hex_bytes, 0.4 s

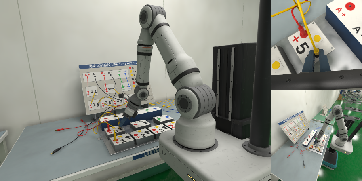R -109 356 865, -57 82 6, 10 0 99, 10. Base. Camera 421, -1 19 98, 100 7 0

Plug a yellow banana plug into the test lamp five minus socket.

800800800800800800CE4800800800
